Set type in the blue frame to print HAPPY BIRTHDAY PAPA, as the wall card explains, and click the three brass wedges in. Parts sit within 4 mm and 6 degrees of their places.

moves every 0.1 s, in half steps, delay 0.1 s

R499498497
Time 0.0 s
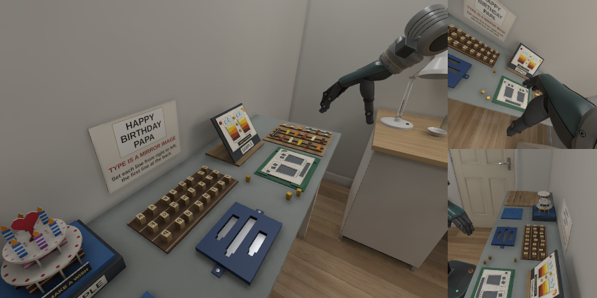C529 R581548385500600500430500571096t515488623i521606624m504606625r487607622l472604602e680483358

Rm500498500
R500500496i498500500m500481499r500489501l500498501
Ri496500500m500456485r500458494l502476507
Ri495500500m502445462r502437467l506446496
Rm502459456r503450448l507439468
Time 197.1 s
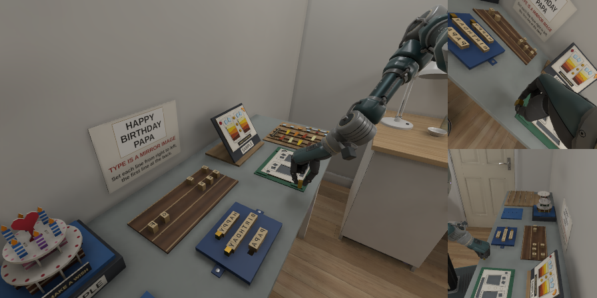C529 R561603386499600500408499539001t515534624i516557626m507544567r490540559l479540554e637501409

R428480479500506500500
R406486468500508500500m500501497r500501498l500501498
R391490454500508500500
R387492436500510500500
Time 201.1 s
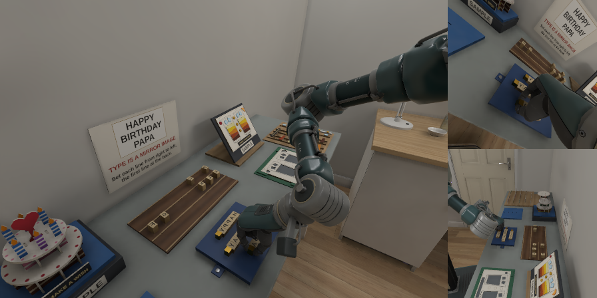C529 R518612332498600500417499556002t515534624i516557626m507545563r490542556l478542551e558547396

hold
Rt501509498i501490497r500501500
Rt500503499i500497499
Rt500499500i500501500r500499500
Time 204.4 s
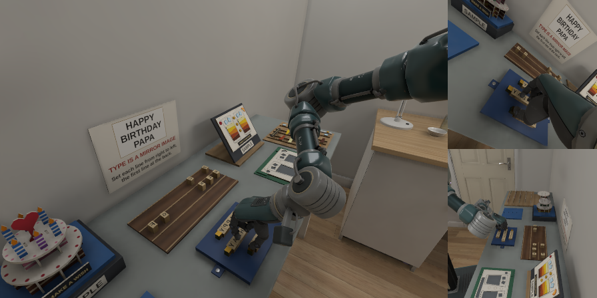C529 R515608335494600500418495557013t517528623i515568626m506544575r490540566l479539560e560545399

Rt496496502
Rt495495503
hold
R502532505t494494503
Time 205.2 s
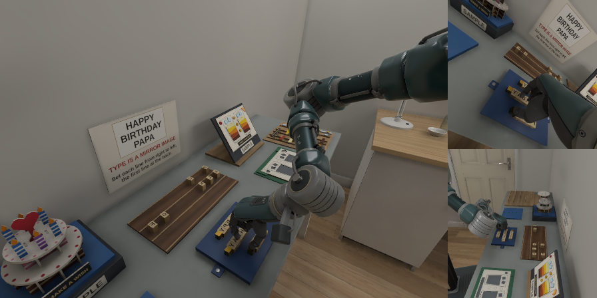C529 R514608335494600500418495557015t515527625i515568626m506544575r490540566l479539560e558544398

R500488496t495493500
R497482496t499498499
R473486495499500497500t504503499
R446492495496500494500t504505499
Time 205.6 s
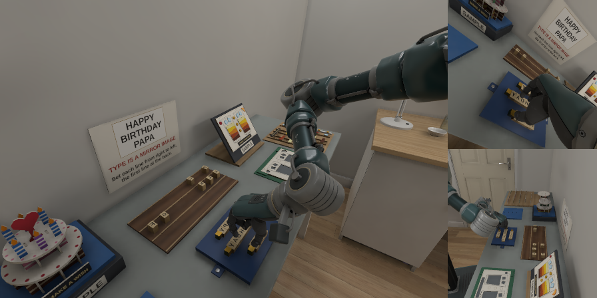C529 R511605335495600501418495557019t512522625i515568626m506544575r490540566l479539560e557543397

R439496496496500494500e476482494
R450496497496500494500
R472496497t501501500
R492498498
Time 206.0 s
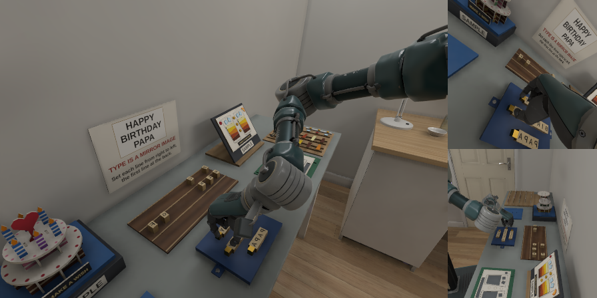C529 R501605334500600498418501557016t514525624i515568626m506544575r490540566l479539560e552541396

hold
hold
hold
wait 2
R501488498t500495500i500505500
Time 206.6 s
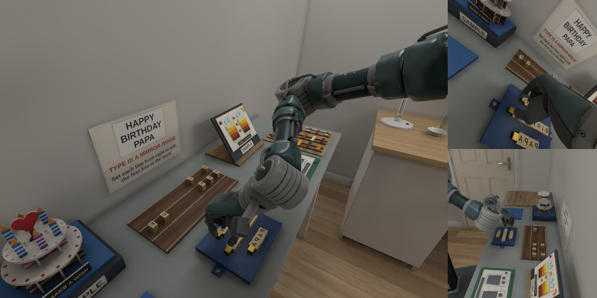C529 R501605334500600498418500557016t515526625i515568626m506544575r490540566l479539560e552541396

R501472503500496500500t500489500i500510500
R500454522500480500500t500484500i500515500
R501444547501462498500t500483500i499517500
R502438580503440499500t500482500i500518500e599410584
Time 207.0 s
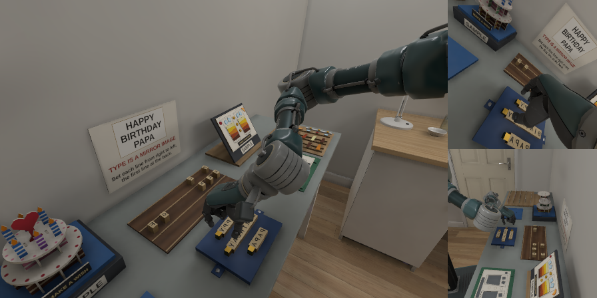C529 R501596339500600499411501545039t515510625i515584626m506544575r490540566l479539560e558533403

R504440594503426499500t500482499i500517499e629398586
R504458581500436500500t500483498i500516498e617428557
R501484552499456502500i500510498e578462528
R497498523500478500500e537484512
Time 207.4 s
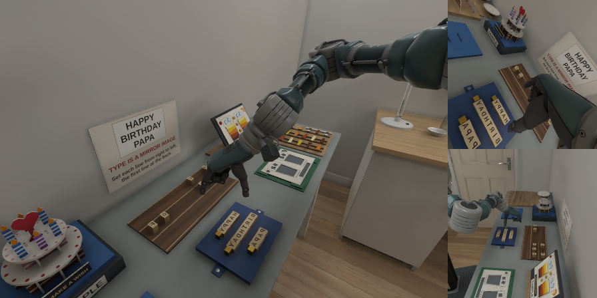C529 R501588356500600500400500502070t515489623i515605624m506544575r490540566l479539560e580518415

R500500504500492500500
R501500498
hold
hold
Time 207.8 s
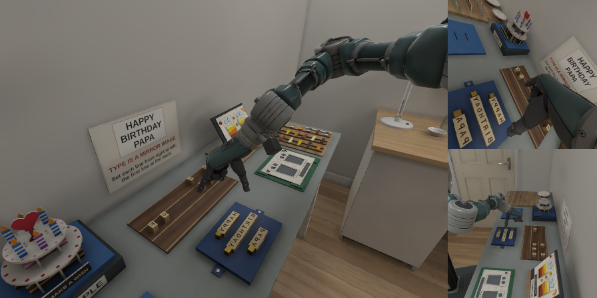C529 R501588357500600500400500499072t515488623i515606624m506544575r490540566l479539560e581518415

hold
hold
hold
hold
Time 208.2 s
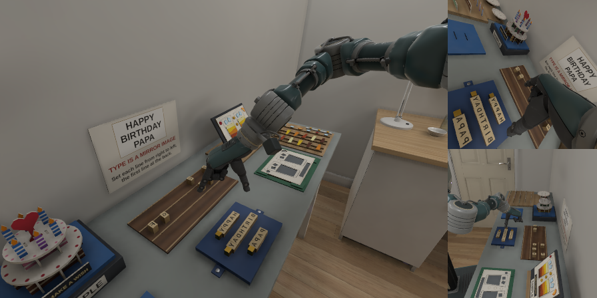C529 R501588357500600500400500499072t515488623i515606624m506544575r490540566l479539560e581518415

hold
hold
hold
hold
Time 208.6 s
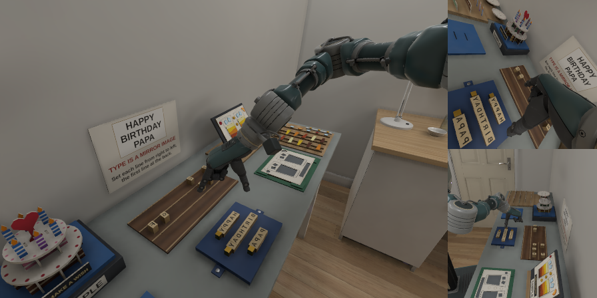C529 R501588357500600500400500499072t515488623i515606624m506544575r490540566l479539560e581518415

done
